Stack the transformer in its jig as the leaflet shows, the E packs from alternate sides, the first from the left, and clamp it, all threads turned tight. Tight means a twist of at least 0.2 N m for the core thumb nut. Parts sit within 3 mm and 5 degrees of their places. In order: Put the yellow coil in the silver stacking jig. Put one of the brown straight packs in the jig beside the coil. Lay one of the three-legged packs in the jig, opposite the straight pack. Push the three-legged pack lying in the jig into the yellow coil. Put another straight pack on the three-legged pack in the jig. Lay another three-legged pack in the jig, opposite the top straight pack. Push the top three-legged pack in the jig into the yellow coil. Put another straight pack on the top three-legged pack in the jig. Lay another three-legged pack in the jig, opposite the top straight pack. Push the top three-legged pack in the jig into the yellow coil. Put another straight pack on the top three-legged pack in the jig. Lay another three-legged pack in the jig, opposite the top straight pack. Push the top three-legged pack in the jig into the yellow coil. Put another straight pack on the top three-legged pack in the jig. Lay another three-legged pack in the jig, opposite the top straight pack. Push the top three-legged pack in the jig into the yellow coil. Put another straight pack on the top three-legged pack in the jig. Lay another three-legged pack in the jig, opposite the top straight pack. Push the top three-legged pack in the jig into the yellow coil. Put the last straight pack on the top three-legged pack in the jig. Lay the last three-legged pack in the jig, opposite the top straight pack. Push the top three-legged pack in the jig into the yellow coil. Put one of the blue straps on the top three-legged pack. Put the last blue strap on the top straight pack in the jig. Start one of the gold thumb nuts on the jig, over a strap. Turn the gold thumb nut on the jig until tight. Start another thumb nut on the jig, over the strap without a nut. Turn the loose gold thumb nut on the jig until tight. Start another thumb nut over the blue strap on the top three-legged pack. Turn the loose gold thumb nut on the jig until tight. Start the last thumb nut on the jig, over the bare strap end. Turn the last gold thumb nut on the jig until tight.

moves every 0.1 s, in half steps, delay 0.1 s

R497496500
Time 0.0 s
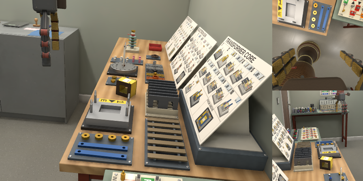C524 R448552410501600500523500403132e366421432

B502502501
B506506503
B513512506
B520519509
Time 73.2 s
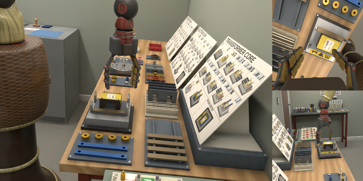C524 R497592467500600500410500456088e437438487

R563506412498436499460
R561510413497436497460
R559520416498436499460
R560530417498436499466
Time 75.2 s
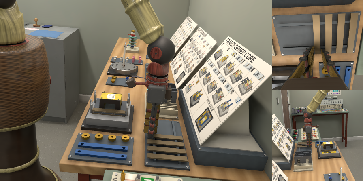C524 R524616429501600500496500400023e458471463

R496496502
hold
R496496502500500500477
R497496500
hold
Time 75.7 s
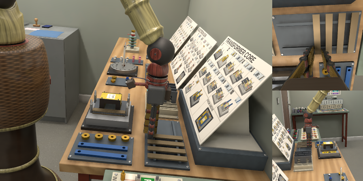C524 R524617430501600500496500400023e458472463

hold
hold
hold
hold
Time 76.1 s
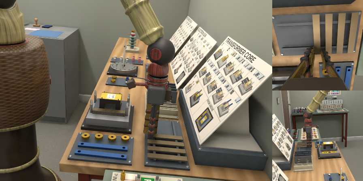C524 R524617429501600500496500400020e458472463

hold
hold
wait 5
R493466505
R488436511
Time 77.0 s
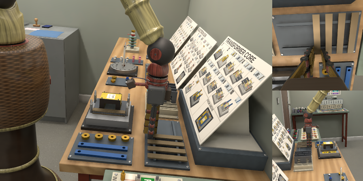C524 R524617430501600500496500400019e458472463

R471418525
R448424542
R435436555
R431446559500500500500
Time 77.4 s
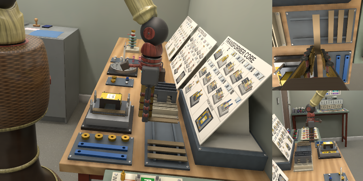C524 R517602436502600499496499400019e451459468

R427460564
R424466567
R421472567
R421476567
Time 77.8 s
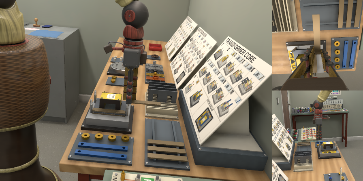C524 R502594449502600499496499400019e441445476

R419480567
R417486569
R420494569
R424502564
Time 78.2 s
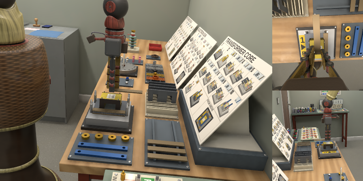C524 R486591464502600499496499400019e431435484

R439514553
R455522538
R476518519
hold
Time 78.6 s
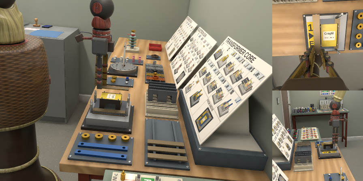C524 R474595474501600499496499400019e428433489

R497496500
hold
hold
hold
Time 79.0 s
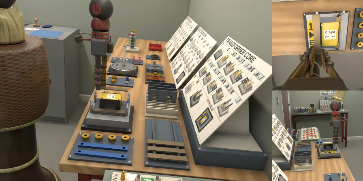C524 R474595474501600499496499400019e428433489

R499512502
R500532500
R500546500
R498546499
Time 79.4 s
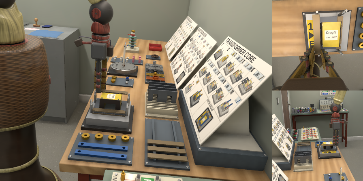C524 R474600474501600499496500400019e431435488

R497534497
R497520497500500500510
R496508499500500500507
hold
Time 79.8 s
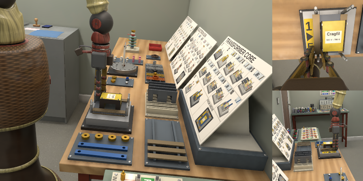C524 R474607473500600500496500400019e437441486

hold
hold
R499496502
hold
hold
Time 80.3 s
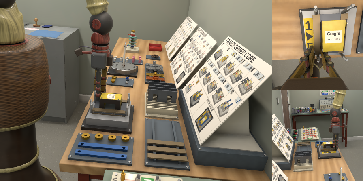C524 R474607473501600500496500400022e437441486

hold
hold
R497458500
R502424504499498502540
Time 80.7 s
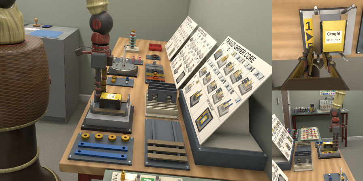C524 R474607473501600500496500400026e437441486

R519422521489486509540
R540450540479474521540
R562474553470464532540
R574486558466460537540
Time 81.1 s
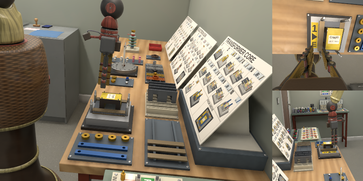C524 R480594478492599490509490401027e433435494

R574494561463458537540
R571494561464458535540
R569494561464458535540
R571496561464458535540
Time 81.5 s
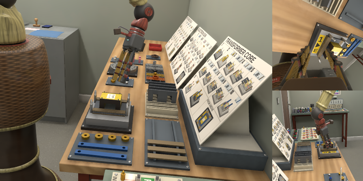C524 R496593491473588461542474413056e449446511

R573500563464456535540
R576502562466456537540
R575504559466458537540
R577508558464458535540
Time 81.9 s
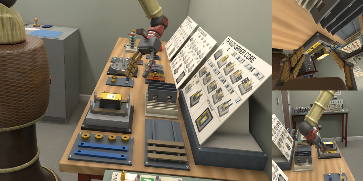C524 R512593503468567433573472438092e463467530

R577512555464456535535
R578516554464456535500
R576526547464456535500
R571536537464458535500
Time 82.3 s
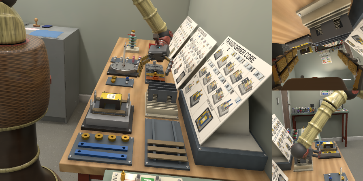C524 R529596515478541411593482469127e470493546

R555544516468462531500
R535546496476468525500
R513530488485480514500
hold
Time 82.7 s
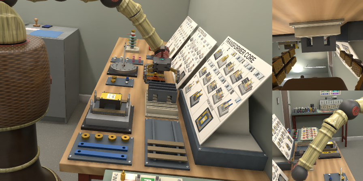C524 R540606518494520402600500494131e472519554

hold
R500498497
R500500497
R500500494
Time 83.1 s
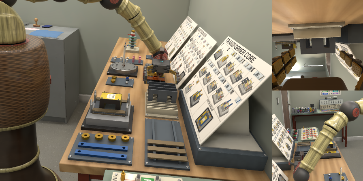C524 R540606517496518402600500496131e472521554

R499502483
R498504472
R496504468
R496502470
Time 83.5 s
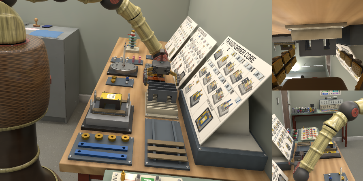C524 R540607514496518402600500496131e472521553

hold
R498498493
hold
R498496499500500500479
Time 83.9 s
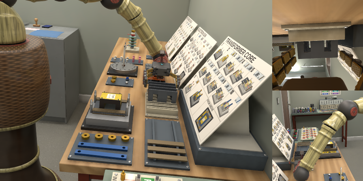C524 R540608511496518402600500496131e473521551

hold
hold
hold
hold
hold
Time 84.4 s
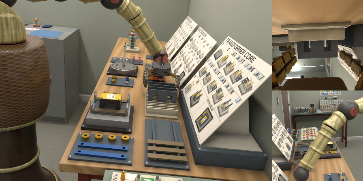C524 R540608511496518402600500496128e473521551

hold
hold
hold
hold
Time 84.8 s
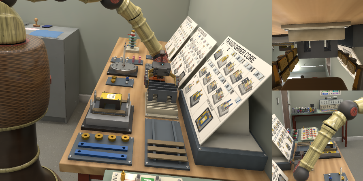C524 R540608511496518402600500496119e473521551

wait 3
R497498497
R498498496
hold
hold
R497468495
R497436492502500501500
R491406479514500499500
R482400463530500499500
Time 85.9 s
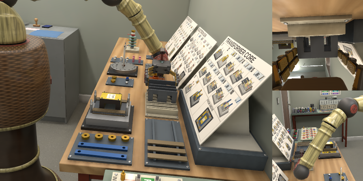C524 R540603511496518402600501496119e473515550

R468410439538500499500
R457428418543502500500
R450450405543504500500
R450460402543504500500
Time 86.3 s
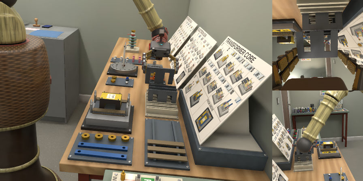C524 R533586499498541409600500498119e467479540

R447472399540502500500
R447476399540500500500
R444484399540502500500
R441488400541502498500
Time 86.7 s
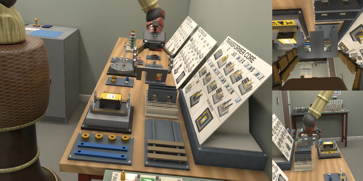C524 R523580479498566425600500497119e456455521

R441494400541500498500
R441500402540500500500
R440506404541502501500
R439512405540502500500
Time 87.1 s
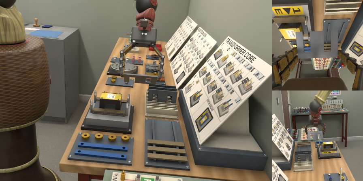C524 R511580458499585447600499497119e443441501

R440520407540500500500
R436528411540500500500
R438540418541500498500
R438554428541500498500
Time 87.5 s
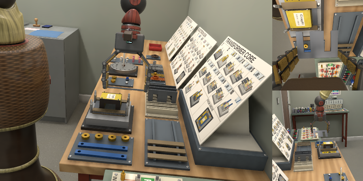C524 R498585438499597474600499496119e435438481

R444576455541498498500
R455588482540498500500
R470586514535500499500
R484568531528500498500
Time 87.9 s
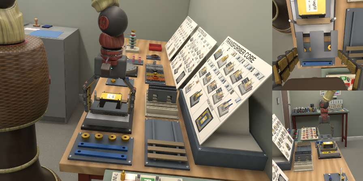C524 R487600427501600503600500496119e435447461

R492538528515500497500
Re518512482
R497494503503500500500
hold
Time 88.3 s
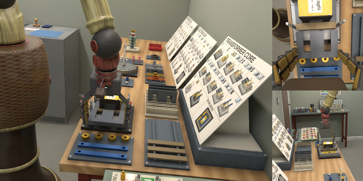C524 R485611431502599516600499495119e438454455

hold
hold
hold
R497494503
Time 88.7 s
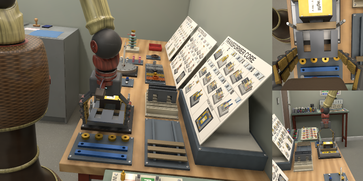C524 R485611431502598517600499495119e438455455

R496494505
hold
Re512496495
hold
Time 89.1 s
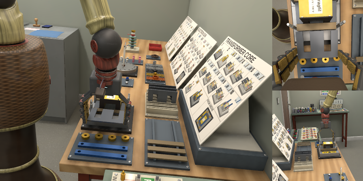C524 R485611431502599517600499495119e438455455

Re512496495
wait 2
R498498511496500499500
R499500523493498499500
R500500531494498500500
R500496531
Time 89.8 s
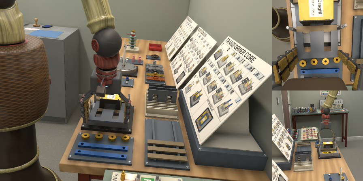C524 R485611434502599514600499496119e439454457

R500496531
R498496533
R497496537
R497496537500500500510
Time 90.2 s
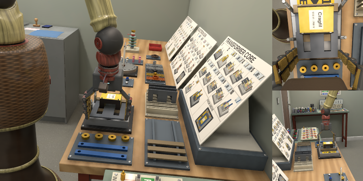C524 R486612441501599513600499496119e440453461

R498496527
hold
hold
hold
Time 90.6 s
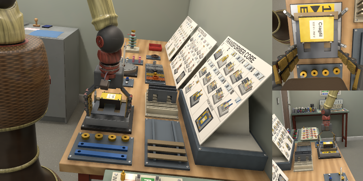C524 R486612445501599513600499496120e441452464

hold
hold
hold
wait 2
R498480490487490500470
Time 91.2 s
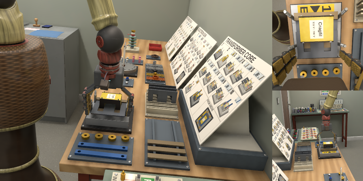C524 R486612445501599514600499496129e441452464

R498466477477482499500
R500470460479484497500
R495490454487490500500
R497510463493496499500
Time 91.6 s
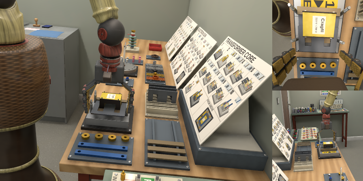C524 R486607441501600503600499505129e439448467

R499520489497498500500
R499514523
R499502547
R498494548
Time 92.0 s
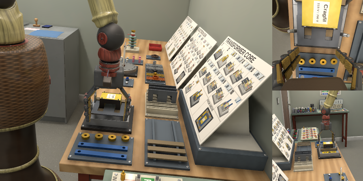C524 R486611437501600500600499508107e441451465

R497494534
R497496519
R498498509
R499498504
